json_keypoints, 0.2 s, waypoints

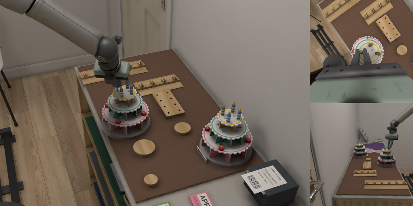R 575 -91 192, 24 41 -88, 86 -51 0, 11. Base. Camera 268 -1200 1004, 30 73 -62, 93 -37 1
{"arm": {"points": [546.3, -139.2, 297.8, 562.2, -82.8, 192.0, 588.5, -98.4, 192.0]}, "base": [0.0, 0.0, 0.000]}

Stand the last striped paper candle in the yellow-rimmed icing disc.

{"arm": {"points": [546.3, -139.2, 293.8, 563.4, -83.5, 188.0, 587.3, -97.7, 188.0]}}
